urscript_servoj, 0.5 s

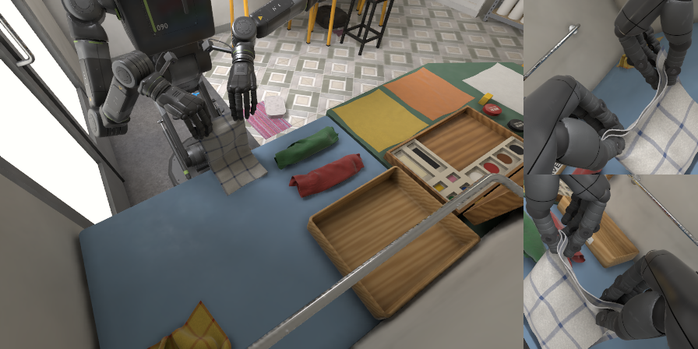R joints 31 20 -21 127 31 -83 9, 474 -86 170, 30 18 -94, 79 50 35, 0, tips 15 37 126, 22 52 126, 4 51 127, -12 47 122, -28 49 109. L joints 99 39 -106 124 24 -50 82, 475 12 174, 32 -22 -92, -77 51 -39, 0, tips 15 -38 124, 21 -52 126, 4 -50 125, -12 -47 122, -28 -50 109. Torso joints 266. Base. Camera 985 -205 663, -50 28 -82, 52 85 -2
servoj([0.5437, 0.3446, -0.3635, 2.2142, 0.5415, -1.4522, 0.1596]) # right
rq_move(255) # right
set_thumb([0.015, 0.037, 0.126]) # right
set_index([0.022, 0.052, 0.126]) # right
set_middle([0.004, 0.051, 0.127]) # right
set_ring([-0.012, 0.047, 0.122]) # right
set_little([-0.028, 0.049, 0.109]) # right
servoj([1.7218, 0.6759, -1.8503, 2.1660, 0.4236, -0.8784, 1.4346]) # left
rq_move(255) # left
set_thumb([0.015, -0.038, 0.124]) # left
set_index([0.021, -0.052, 0.126]) # left
set_middle([0.004, -0.050, 0.125]) # left
set_ring([-0.012, -0.047, 0.122]) # left
set_little([-0.028, -0.050, 0.109]) # left
set_torso([0.266])
set_base([0.000, 0.000, 0.0000])

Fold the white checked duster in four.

servoj([0.5918, 0.3298, -0.4244, 2.1396, 0.5560, -1.5929, 0.1863]) # right
rq_move(254) # right
set_thumb([0.016, 0.055, 0.120]) # right
set_index([0.020, 0.042, 0.122]) # right
set_middle([0.005, 0.045, 0.124]) # right
servoj([1.7311, 0.6242, -1.8937, 2.1247, 0.5578, -0.8910, 1.3713]) # left
set_thumb([0.015, -0.044, 0.123]) # left
set_index([0.021, -0.048, 0.124]) # left
set_middle([0.004, -0.049, 0.124]) # left
